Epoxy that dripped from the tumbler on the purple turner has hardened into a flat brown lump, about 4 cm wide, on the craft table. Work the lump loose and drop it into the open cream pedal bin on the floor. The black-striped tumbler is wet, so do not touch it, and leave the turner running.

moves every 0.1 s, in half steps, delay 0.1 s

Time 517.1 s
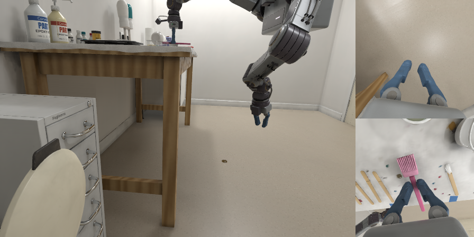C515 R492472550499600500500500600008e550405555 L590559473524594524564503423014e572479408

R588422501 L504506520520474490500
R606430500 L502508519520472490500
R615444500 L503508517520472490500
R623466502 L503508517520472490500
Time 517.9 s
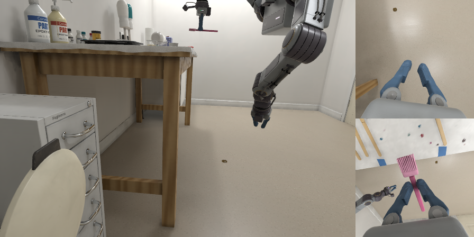C515 R529457550499600500500500600008e573385581 L591561479523582552586508449014e579479403

R618534502499492497500 L501508516519472491500e533508495
R599556500499484497500 L502508514519472491500
R580578499499478497500 L501508516520472490500
R558602498499468497500 L501506516518474489500
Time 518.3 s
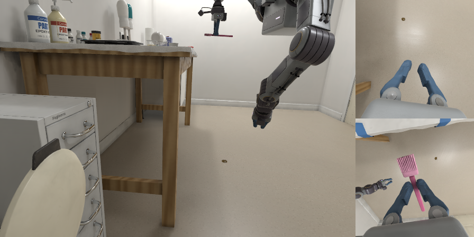C515 R548464551499600500495500600008e582387592 L591562482518575564593508465014e584481402

R541618497499464497500 L501506516518474489500
R532626497500460500500 L501506516518472489500
R528628497500460500500e430566494 L503506517519472491500
R530626496499458502500e430578490 L501506516518474491500
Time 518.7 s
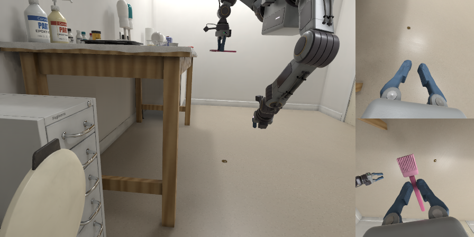C515 R555484550500600501473500596008e575394593 L591563485511566575598504481014e589482403

R531626495500458500500e430586485 L500504513517478492500
R534620489499456502500 L499504511511484494500
R537614482499456502500 L502502505508488497500
R543604474499456502500
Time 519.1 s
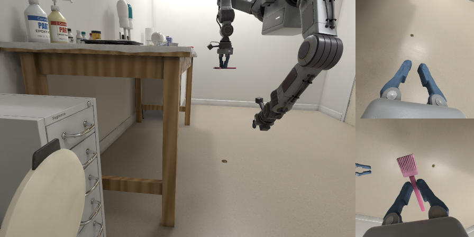C515 R561506549500600500450500587008e563408590 L591564488505558581600501494014e593484404

R547598469500456500500
R549590465500456500500
R549588465500458500500
R550586464497458501500e478598448
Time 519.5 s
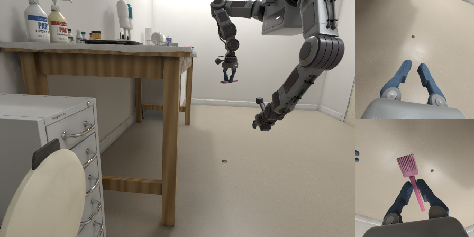C515 R569523544500600501429500571008e553423582 L592564488503558582600501496014e594485405

R550588464498456499500e486600449
R550588464500456500500
R550588464500456500500
R551588462499456502500
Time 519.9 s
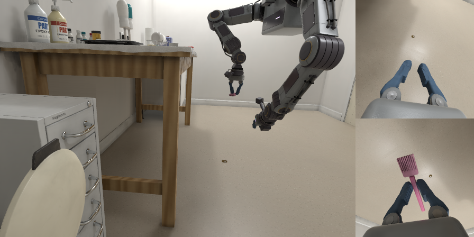C515 R577538538500600501413500550008e549440572 L592564488503558582600501496014e594484405

R551586462497456501500
R550584464500456500500 L499500502
R547582465500458500500e526576444
R544576467500462500500
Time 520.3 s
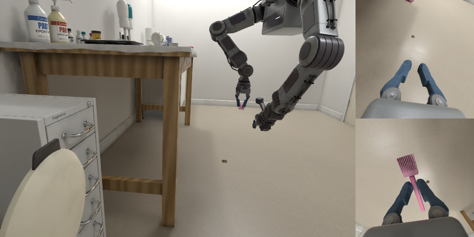C515 R586554531500600500403500525008e551456561 L592564488503558582600501496014e594484405

R539568472500466500500
R530550479498474499500
R520532485498482499500
R510516493
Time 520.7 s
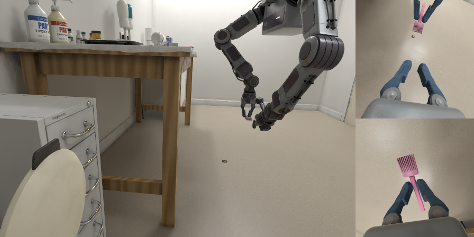C515 R592565526500600500400500506008e556467552 L592564488503558582600501496014e594485405

R503506497
hold
hold
hold
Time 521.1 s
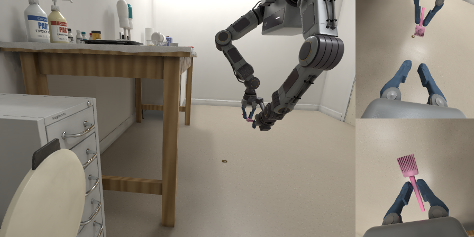C515 R593566526500600500400500504008e557468550 L591564488503558582600501496014e594485405

hold
hold
hold
hold
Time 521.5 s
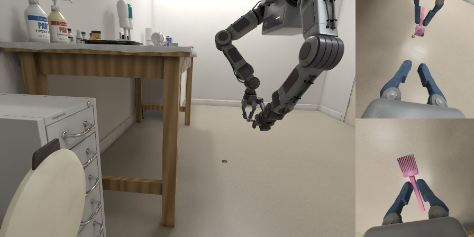C515 R593566526500600500400500504008e557468550 L591564488503558582600501496014e594485405

hold
hold
hold
hold
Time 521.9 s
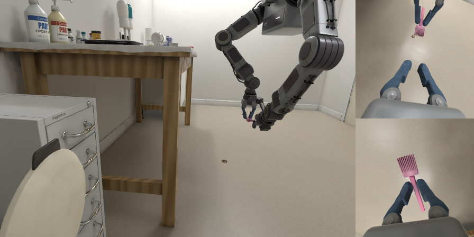C515 R593566526500600500400500504008e557468550 L591564488503558582600501496014e594485405

hold
B500497500
B501491500
B502482500
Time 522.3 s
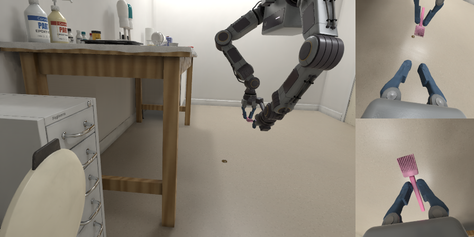C515 R593566526500600500400500504008e557468551 L591564488503558582600501496014e594485405

B502473500
B502465500
B503457500
B504450500
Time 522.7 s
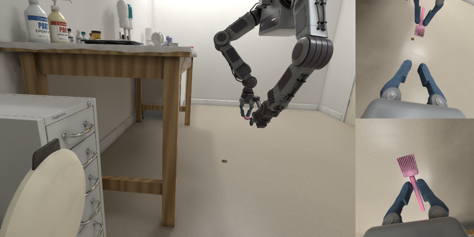C515 R593566538500600500400500504008e558468561 L592564500503558582600501496014e594485415

B505444500
B505439500
B505434500
B505431500
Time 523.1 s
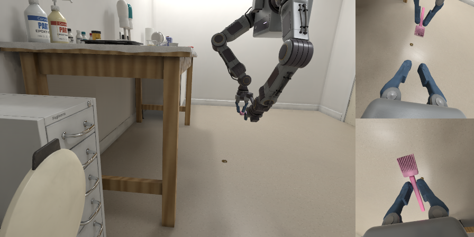C515 R594566562500600500400500504008e558468583 L592564524503558582600501496014e594485438

B506428500
B506426500
B506426500
B506427500
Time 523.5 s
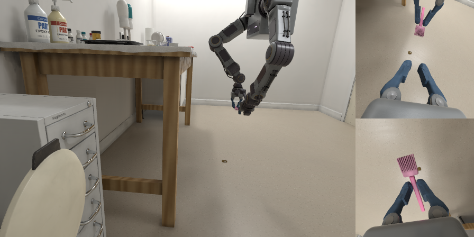C515 R594566592500600500400500504008e559468613 L593564554503558582600501496014e595485467

B506428500
B506431500
B505435500
B505439500
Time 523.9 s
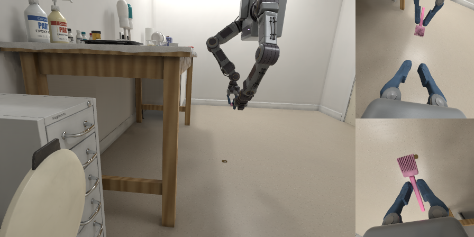C515 R595566625500600500400500504008e559468650 L593564587503557582600501496014e596485504

B504445500
B504451500
B503458500
B503466500
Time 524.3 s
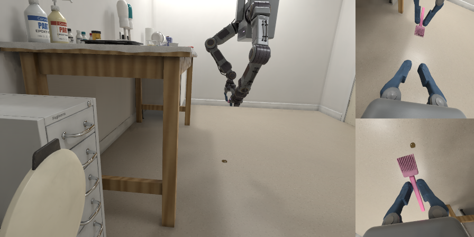C515 R595566644500600500400500504008e560468666 L594564606503557582600501496014e596485521

B502475500
B501483500
B501491500
hold
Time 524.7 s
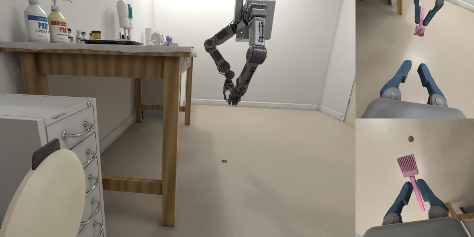C515 R596566654500600500400500504008e560468678 L594564616503558582600501496014e596485532

hold
hold
hold
hold
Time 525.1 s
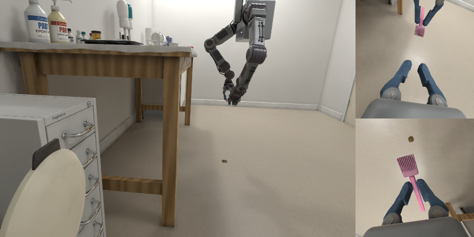C515 R595566653500600500400500504008e560468679 L594564616503558582600501496014e596485533

hold
hold
hold
hold
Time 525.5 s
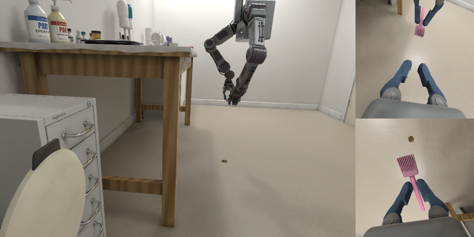C515 R595566654500600500400500504008e560468679 L594564616503558582600501496014e596485533

hold
R500504500 L500504500
R500510500e500510500 L500510500e500510500
R500520500e500520500 L500520500e500520500
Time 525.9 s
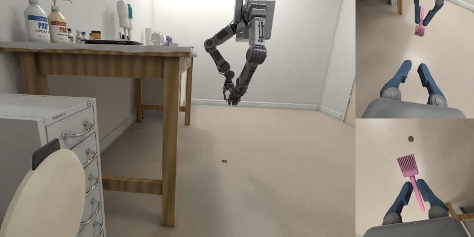C515 R595567654500600500400500504008e560468679 L594565616503558582600501496014e596485533

R500528500e500530500 L500528500e499530497
R500534500e500536500 L500534500e501536498
R500542500e500542500 L500542500e501542498
R500550500e500548500 L500550500e500548500
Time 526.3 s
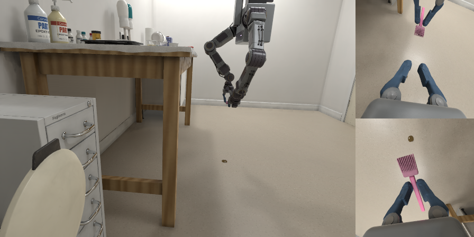C515 R595572654500600500400500504008e560472679 L594570616503558582600501496014e596489533

R500558500e503554499 L500558500e500554504
R500560500e503556497 L500562500e499556506
R500558500e503556499 L500560500e500554504
R500556500e503554499 L500556500e499554502
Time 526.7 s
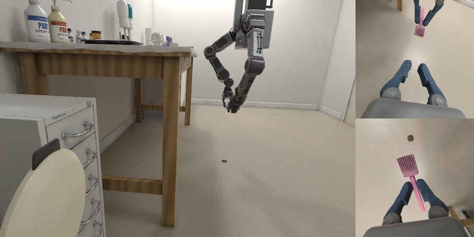C515 R595582654500600500400500504008e560481678 L594580616503557582600501496014e596498534

R500552500e500552500 L500552500e500552500
R500552500e500552500 L500552500e500552500
R500550500e500552500 L500552500e500552500
R500552500e500552500 L500552500e500552500
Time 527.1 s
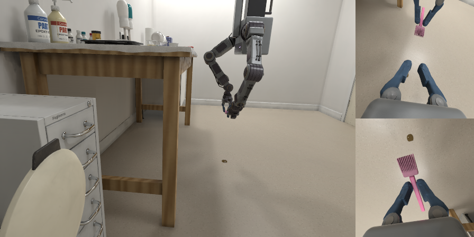C515 R595591654500600500400500504008e561491678 L594589616503557582600501496014e596507534

R500550500e500552500 L500550500e501550498
R500552500e500552500 L500552500e500552500
R500550500e500552500 L501550498e501550498
R500554500e500552500 L500554500e500552500
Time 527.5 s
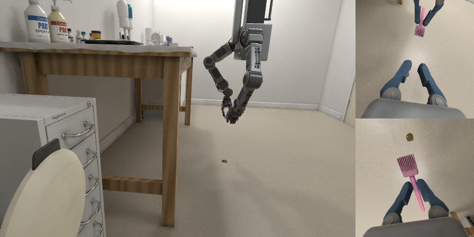C515 R595600654500600500400500504008e561500678 L594598616503558582600501496014e596516534

R500552500e500552500 L500552500e500552500
R500550500e500552500 L500552500e500552500
R500548500e500550500 L500548500e499550497
R500552500e500552500 L500552500e500552500
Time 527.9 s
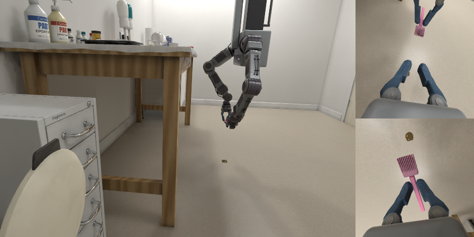C515 R595609654500600500400500504008e561509678 L594607616503557582600501496014e596525534

R500554500e500552500 L500552500e500552500
R500552500e500552500 L500552500e500552500
R500550500e500550500 L500550500e501550498
R500550500e500550500 L500550500e500550500
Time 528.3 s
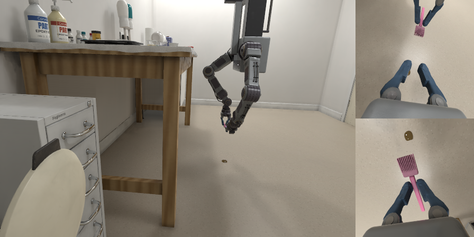C515 R595619654500600500400500504008e561520678 L594617616503558582600501496014e596536534

R500550500e500550500 L500550500e500550500
R500548500e500550500 L500550500e498550499
R500552500e500552500 L500552500e500552500
R500552500e500552500 L500552500e501552498
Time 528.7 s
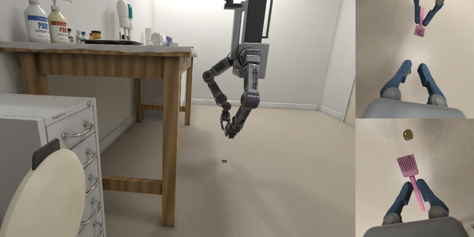C515 R596626654500600500400500504008e561526678 L594625616503557582600501496014e596543534

R500554500e500554500 L500554500e500552500
R500554500e500554500 L500554500e500552500
R500554500e500554500 L500554500e500554500
R500554500e500554500 L500554500e500554500
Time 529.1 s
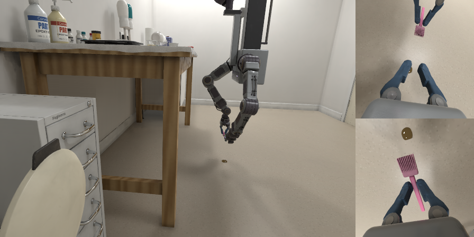C515 R595636654500600500400500504008e561535678 L594634616503558582600501496014e596552534

R500552500e500552500 L500552500e501552498
R500550500e500550500 L500550500e501552498
R500552500e500552500 L500552500e500552500
R500552500e500552500 L500552500e500552500
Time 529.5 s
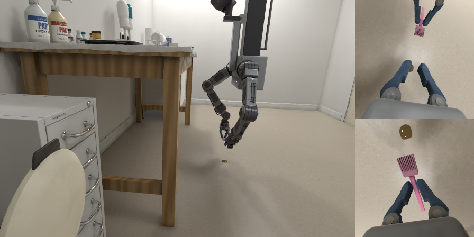C515 R595645654500600500400500504008e561545678 L594643616503558582600501496014e596561534

R500552500e500552500 L500552500e500552500
R500552500e500552500 L500552500e500552500
R500550500e500552500 L500552500e500552500
R500550500e500552500 L500550500e499552497
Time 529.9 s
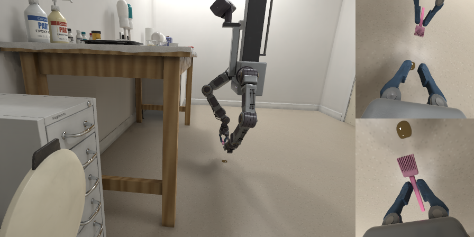C515 R595654654500600500400500504008e561554678 L594652616503558582600501496014e596570534

R500548500e497550501 L498548499e499550497
R500546500e497548501 L498546499e500548496
R498540499e497544503 L500540500e501546494
R500532500e497538503 L500532500e501538494
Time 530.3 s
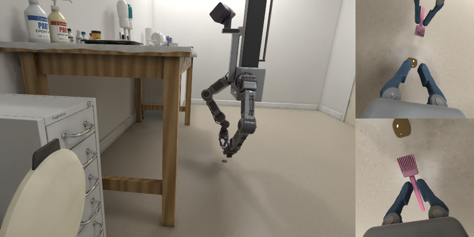C515 R596662654500600500400500504008e560562678 L594660616503558582600501496014e596579534

R500524500e497528501 L500524500e500528496
R500516500 L500516500
hold
hold
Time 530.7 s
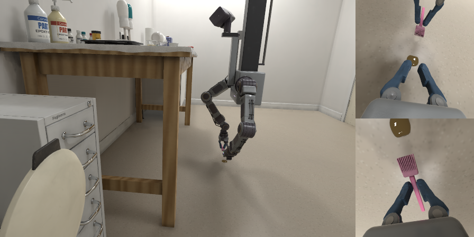C515 R595666654500600500400500504008e560568679 L594664616503558582600501496014e596584533

hold
hold
hold
hold
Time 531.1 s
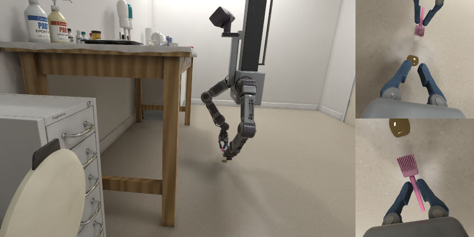C515 R595666654500600500400500504008e560568679 L594664616503558582600501496014e596584533

hold
hold
hold
hold
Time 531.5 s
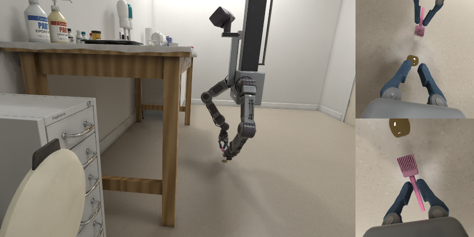C515 R595666654500600500400500504008e560568679 L594664616503558582600501496014e596584533

hold
hold
hold
hold
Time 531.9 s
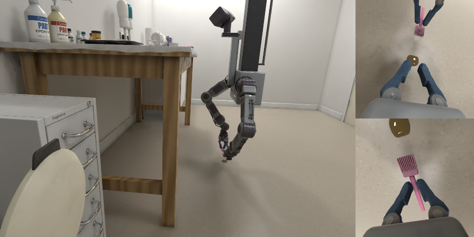C515 R595666654500600500400500504008e560568679 L594664616503558582600501496014e596584533

hold
hold
hold
hold
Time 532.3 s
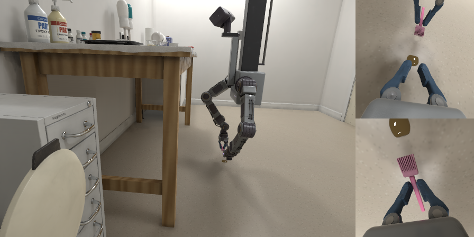C515 R595666654500600500400500504008e560568679 L594664616503558582600501496014e596584533

hold
hold
hold
hold
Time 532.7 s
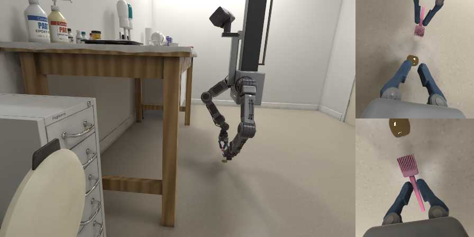C515 R595666654500600500400500504008e560568679 L594664616503558582600501496014e596584533

hold
hold
hold
hold
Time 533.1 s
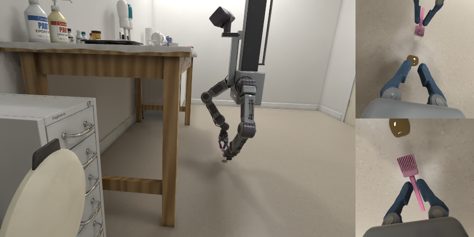C515 R595666654500600500400500504008e560568679 L594664616503558582600501496014e596584533

hold
hold
hold
hold
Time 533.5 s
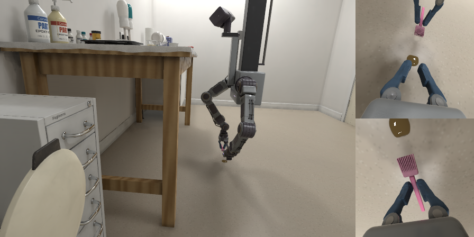C515 R595666654500600500400500504008e560568679 L594664616503558582600501496014e596584533

hold
hold
hold
hold
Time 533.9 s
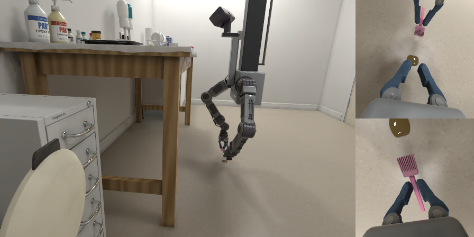C515 R595666654500600500400500504008e560568679 L594664616503558582600501496014e596584533

hold
hold
hold
hold
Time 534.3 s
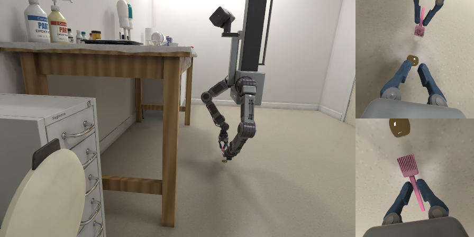C515 R595666654500600500400500504008e560568679 L594664616503558582600501496014e596584533

hold
hold
hold
hold
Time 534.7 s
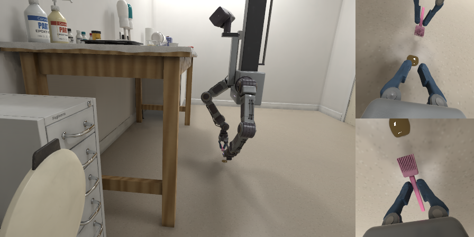C515 R595666654500600500400500504008e560568679 L594664616503558582600501496014e596584533

hold
hold
hold
hold
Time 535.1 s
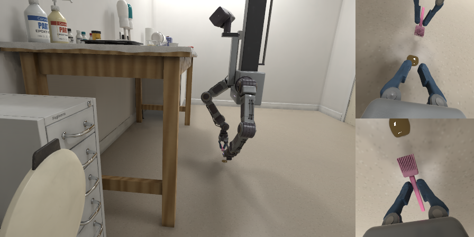C515 R595666654500600500400500504008e560568679 L594664616503558582600501496014e596584533

hold
hold
hold
hold
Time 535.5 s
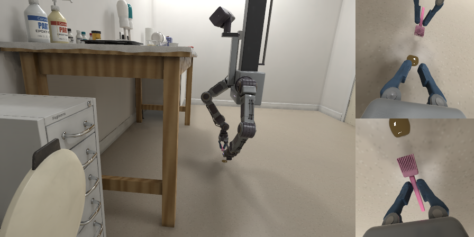C515 R595666654500600500400500504008e560568679 L594664616503558582600501496014e596584533

hold
hold
hold
hold
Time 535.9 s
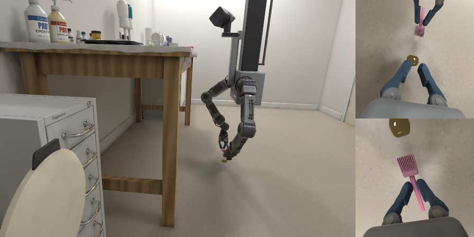C515 R595666654500600500400500504008e560568679 L594664616503558582600501496014e596584533

hold
hold
hold
hold
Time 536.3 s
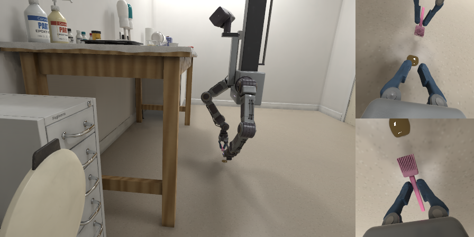C515 R595666654500600500400500504008e560568679 L594664616503558582600501496014e596584533

hold
hold
hold
hold
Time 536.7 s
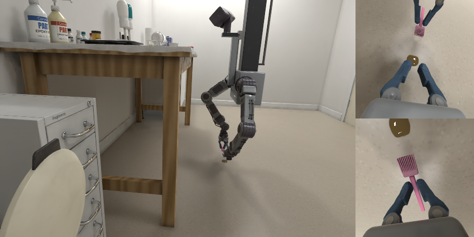C515 R595666654500600500400500504008e560568679 L594664616503558582600501496014e596584533

R502504496502500501500 L501506503
R503512493504502500500 L502514505500502500500
R506524483507504499500 L501528512500504500500
R505534476512504499500 L502540514
